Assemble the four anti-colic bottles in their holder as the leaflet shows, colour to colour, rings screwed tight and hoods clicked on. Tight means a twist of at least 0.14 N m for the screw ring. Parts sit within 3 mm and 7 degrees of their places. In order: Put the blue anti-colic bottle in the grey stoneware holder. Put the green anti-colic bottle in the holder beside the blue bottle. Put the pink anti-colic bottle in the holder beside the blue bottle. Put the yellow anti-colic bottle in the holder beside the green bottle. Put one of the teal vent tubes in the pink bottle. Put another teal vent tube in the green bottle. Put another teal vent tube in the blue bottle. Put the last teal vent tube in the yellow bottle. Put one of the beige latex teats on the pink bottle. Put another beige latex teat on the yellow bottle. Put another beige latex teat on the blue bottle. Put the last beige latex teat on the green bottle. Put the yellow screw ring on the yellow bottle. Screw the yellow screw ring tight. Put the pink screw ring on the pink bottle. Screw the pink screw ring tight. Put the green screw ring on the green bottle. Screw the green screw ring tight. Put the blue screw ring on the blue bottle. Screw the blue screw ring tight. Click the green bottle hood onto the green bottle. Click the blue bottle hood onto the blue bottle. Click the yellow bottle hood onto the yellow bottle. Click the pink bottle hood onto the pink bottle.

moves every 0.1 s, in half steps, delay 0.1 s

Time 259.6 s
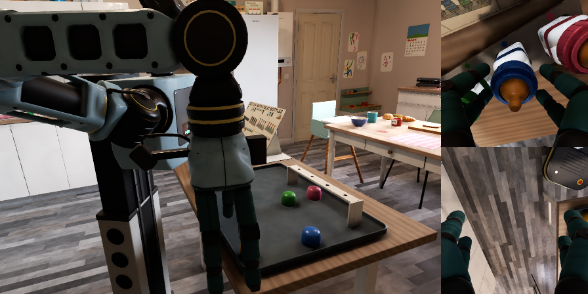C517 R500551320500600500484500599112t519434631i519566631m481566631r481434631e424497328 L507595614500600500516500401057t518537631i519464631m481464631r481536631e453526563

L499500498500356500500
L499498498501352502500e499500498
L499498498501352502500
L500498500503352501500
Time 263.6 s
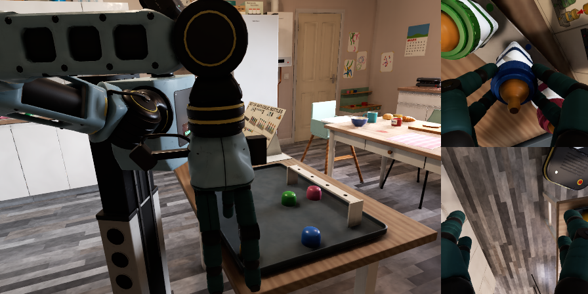C517 R500551320500600500484500599112t519434631i519566631m481566631r481434631e424498328 L507596614500600500587500451038t519527630i519473631m481472631r481527630e453525563

L499500498500648500500
L499500498500648500500e500504500
L499500498500644500500
L500500500500624500500
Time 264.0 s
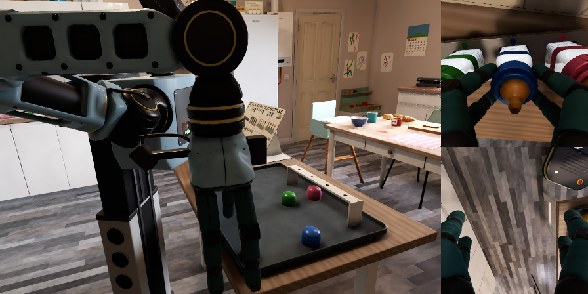C517 R500551320500600500484500599112t519434631i519566631m481566631r481434631e424497328 L507596614500600500522500402038t519527630i519473631m481472631r481527630e452526563

L500500500500596500500t500493498i500512497m500512497r500488497
L500500500498558501500t500498499i500504499m500504499r500496499
Lt500501500i500499500m500499500r500501500
L499500498500510500500t500503500i500497500m500497500r500503500
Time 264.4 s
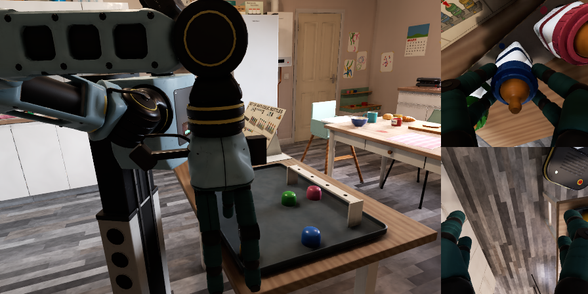C517 R500551320500600500484500599112t519434631i519566631m481566631r481434631e424497328 L507596614500600500480500402040t519528630i519472631m481471631r481529631e453525563

Lt500505500i500495500m500495500r500505500
Lt500508500i500492500m500492500r500508500
Lt500506501m500494500r500506500
Li500496500
